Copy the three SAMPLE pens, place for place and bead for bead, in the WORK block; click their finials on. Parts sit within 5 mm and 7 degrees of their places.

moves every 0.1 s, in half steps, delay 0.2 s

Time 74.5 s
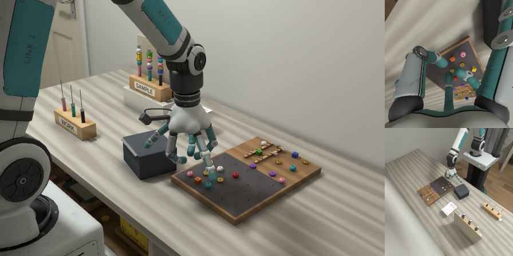C527 R507637461501600499576500565022t500481633i612464629m511516633r489515633l388464629e453506407

R520518483
hold
hold
R500498500
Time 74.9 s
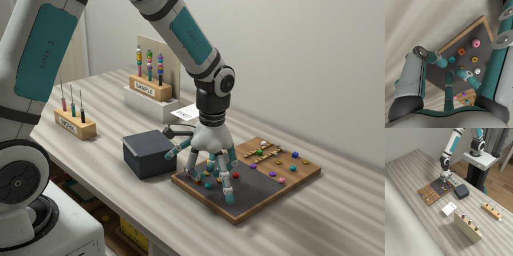C527 R513641458500600500577500563022t500481633i612464629m511516633r489515633l388464629e458508409

hold
hold
R499500498
hold
hold
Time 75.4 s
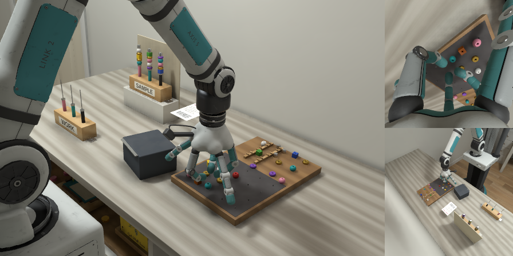C527 R513641458500600500577500563022t500481633i612464629m511516633r489515633l388464629e458508409

R500500500
R501510504
R501524509
R500528507
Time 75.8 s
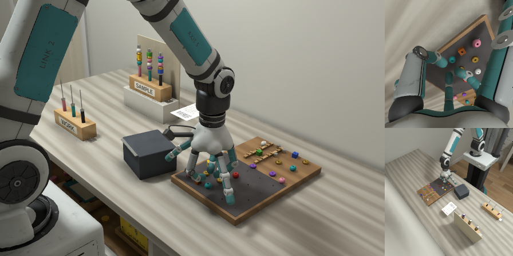C527 R513643459500600500577500563022t500481633i612464629m511516633r489515633l388464629e459509410

R500526503
R500522500
R499520498
R499510498
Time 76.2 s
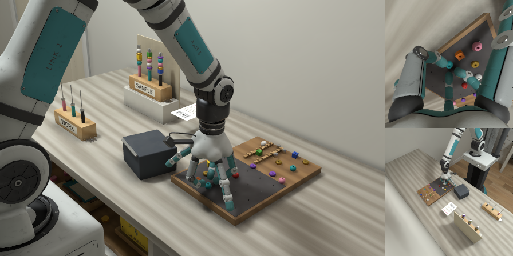C527 R513649461500600500577500563022t500481633i612464629m511516633r489515633l388464629e462511413

hold
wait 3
R499500496
hold
hold
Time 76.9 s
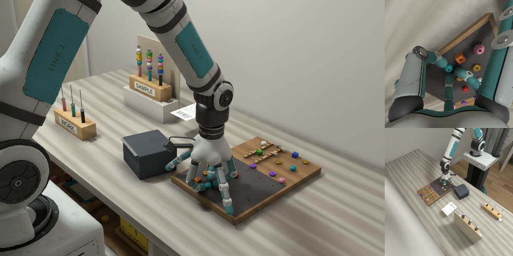C527 R513651461500600500577500563022t500481633i612464629m511516633r489515633l388464629e463512414

hold
Rt500504500m498497500r502497500
Rt500505500m497496500r503496500
Rt500505500m497496500r503496500
Rt500501500m500499500r500499500
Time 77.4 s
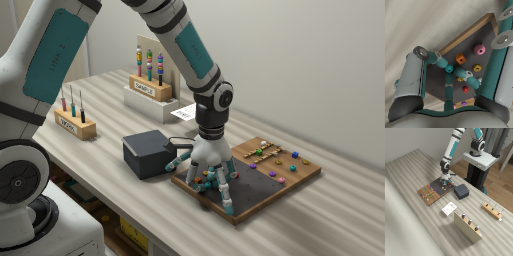C527 R513651460500600500577500563017t500484633i612464629m510514633r490513633l388464629e463512414

Rt500503498i499500501m498498498r501498498l501500501
Rt500505496i495502504m497496496r503496496l505502505
Rt500507495i494502505m496495496r504495496l506502505
Rt500505496i494502505l506502505
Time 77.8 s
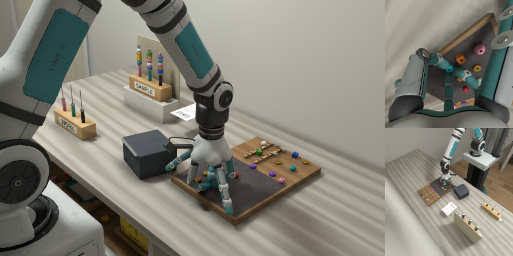C527 R513651460500600500577500563012t500487632i611464631m509512632r492511632l388464630e463512414

R500488497i494502505l506502505
R500472497i494502505l506502505
R499450498i494502504l506502504
R499424498i494502504l506502504
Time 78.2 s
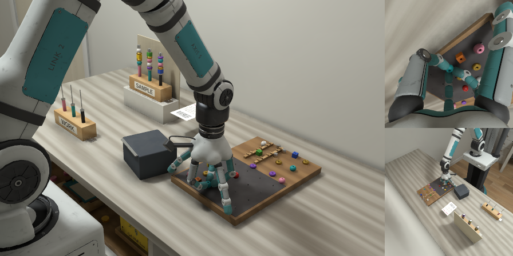C527 R513648460500600500577500563011t500487632i604466637m509511632r492511632l396466637e462511413

R480418510i493502504l505501503
R444430528i493502504l506502504
R415448546i493502504
R402460556500498500500i493502504
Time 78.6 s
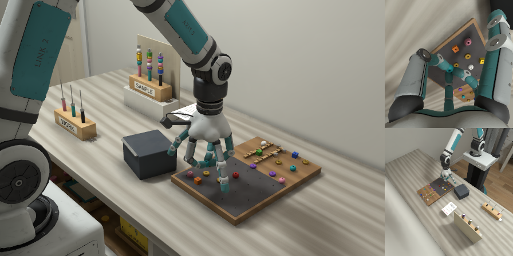C527 R504631465501600500577500563011t500487632i595469642m509511632r492511632l404469642e452505406

R400470560
R398474561500498503500
R400476562
R400478567501498502500
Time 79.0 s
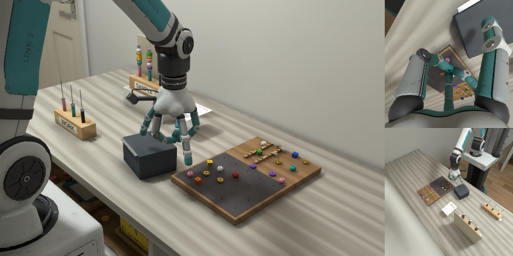C527 R485625477501600499576500564011t500487632i590471645m509511632r492511632l406470644e443503406

R401478568
R401480568501496502500
R404482572
R405484573501498502500
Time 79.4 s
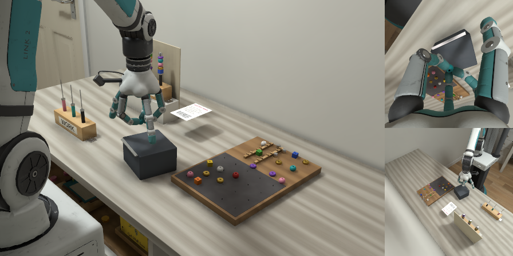C527 R461620495501600499575500566011t500487632i589471645m509511632r492511632l406470644e437503410

R406484575501498502500
R409484575501498502500
R410486577501498502500
R411488579501498502500
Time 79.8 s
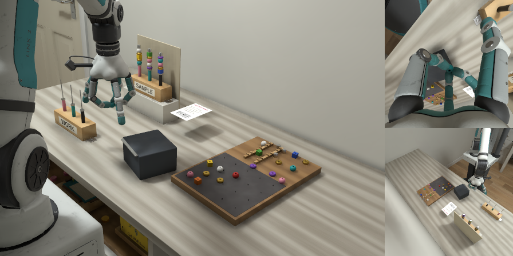C527 R442617510501600499574500567011t500487632i589471645m509511632r492511632l406470644e432507420

R411490581501498502500
R412490583
R415492584503498500500
R418494584503496500500
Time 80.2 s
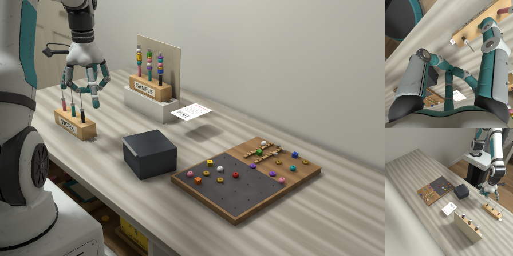C527 R423615529500600499574500568011t500487632i589471645m509511632r492511632l406470644e426515434

R424498582
R431502575501498502500
R444502560
R463502541
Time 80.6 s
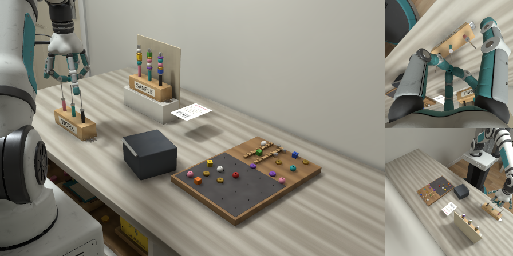C527 R404615549500600499572500569011t500487632i589471645m509511632r492511632l406470644e419530449

R479500522
R492498506
hold
R500498497
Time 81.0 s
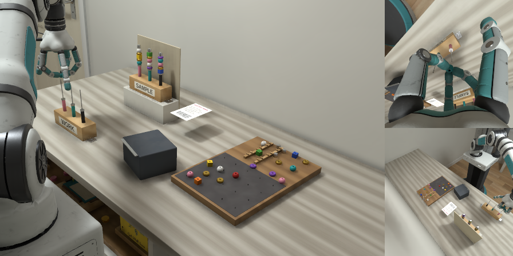C527 R400615554500600499572500569011t500487632i589471645m509511632r492511632l406470644e416537454

hold
R499500498
R498504501
R497506502
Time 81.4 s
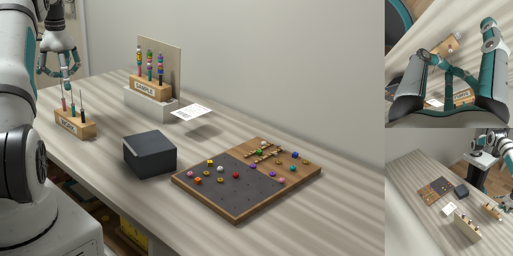C527 R400615554500600500572500569011t500487632i589471645m509511632r492511632l406470644e416537454

R497506502
R497506500
R499510498
R500510497t500505497m496496497r503495496
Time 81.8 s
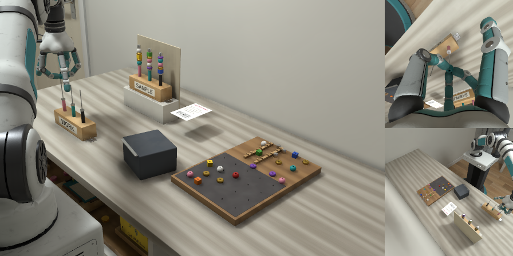C527 R399617555500600500572500569011t500487632i589471645m509511632r492511632l406470644e416539455

R500508497
hold
hold
hold
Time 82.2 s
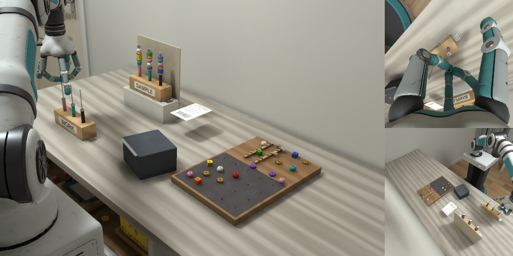C527 R399620555500600500572500569011t500487632i589471645m508511632r492511632l406470644e416540456

R500498497
R500502497
R500520497
R501538494
R501550494
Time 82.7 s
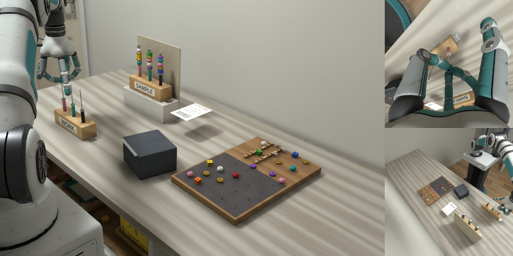C527 R399622555500600500572500569011t500487632i589471645m508511632r492511632l406470644e416540456

R501552494
R502540496
R502524496
R500510497
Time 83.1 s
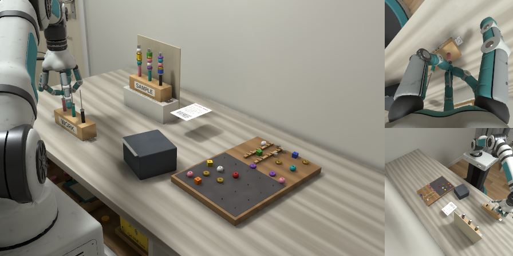C527 R400633555500600500572500569011t500487632i589471645m508511632r492511632l406470644e416543457

hold
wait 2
Rt500502498m498498498r502498498
Rt500500501m500499500r500499500
Rt500499500m500501500r500501500
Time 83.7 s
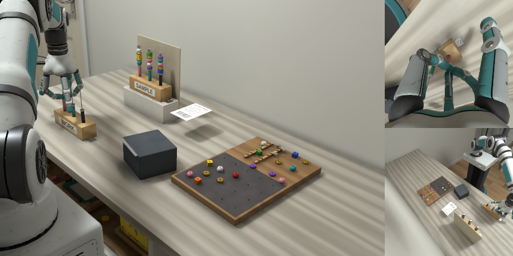C527 R400634555500600500572500569013t500486632i589471645m509512632r492511632l406470644e416543458

Rt500499500m501501500r499501500
Rt500499500m501501500r499501500
Rt500498500m501501500r499501500
Rt500496500m502503500r498503500
Rt500496500m502503500r498503500
Ri506498497m501502500l496499497
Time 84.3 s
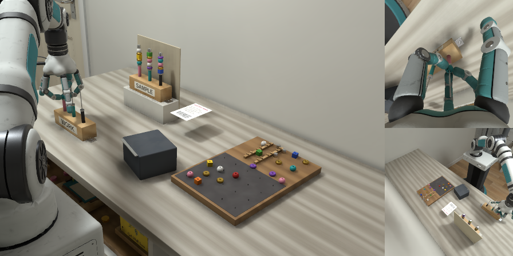C527 R400634555500600500572500569016t500484632i589471645m510513632r490513632l406470644e416543458

Ri513496492l490497493
Ri518494489l486495490
Ri515495489r500500501l488496491
Ri511496491l490497492
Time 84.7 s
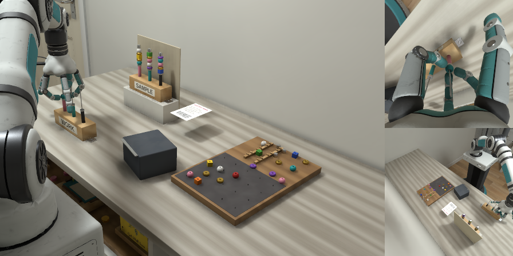C527 R400634555500600500572500569021t500481632i600467639m511515632r489515632l398467638e416543458

Ri507498494r500500501
Rl496499496
R500486497l498499498
R500468497
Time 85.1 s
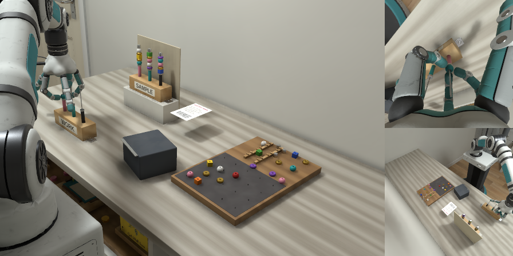C527 R400634555500600500572500569022t500481632i612464630m511515632r489515633l389464630e416543458

R499442498
R499416498
R519414489
R556432475500502500500
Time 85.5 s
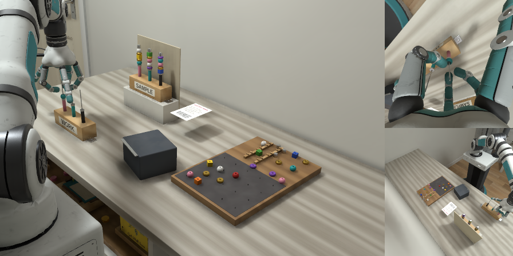C527 R400620555500600500572500569022t500481632i612464630m511515632r489515633l387463629e416540456

R588462464500506500500
R604486457500506500500
R614502453500506500500
R615506451500508500500
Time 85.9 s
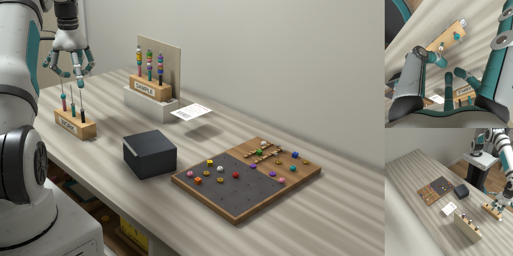C527 R417613548500600500574500567022t500481632i612464630m511515632r489515633l387463629e424529448

R615508451499508498500
R615510451499506498500
R615512451500506500500
R615514451500508500500
